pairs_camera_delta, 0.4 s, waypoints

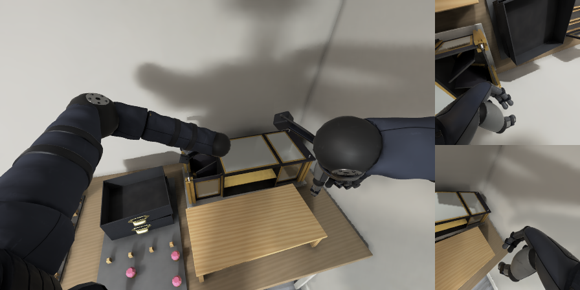R 230 90 436, 0 73 68, 77 -44 47, 28, tips 15 25 124, 24 68 126, 6 68 125, -10 40 66, -21 40 60. L -139 -33 737, -63 -58 52, 7 -71 -70, 18, tips 15 -30 125, 24 -63 125, 6 -64 126, -10 -40 66, -21 -39 60. Base. Head 20 43. Camera 759, 0 -73 -68

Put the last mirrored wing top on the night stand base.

R: position x=+0 y=+0 z=+0 grip=+1 thumb thumb_x=+0 thumb_y=+0 thumb_z=+0 index index_x=+0 index_y=-1 index_z=+0 middle middle_x=+0 middle_y=+0 middle_z=+0 ring ring_x=+0 ring_y=+0 ring_z=+0 little little_x=-1 little_y=+0 little_z=-1 | L: position x=+0 y=+0 z=-1 grip=+1 thumb thumb_x=+0 thumb_y=+0 thumb_z=+0 index index_x=+0 index_y=-1 index_z=+1 middle middle_x=+0 middle_y=+0 middle_z=+0 ring ring_x=+0 ring_y=+0 ring_z=+0 little little_x=+0 little_y=+0 little_z=+0 | base forward=+0 left=+0 turn_left=+11.2
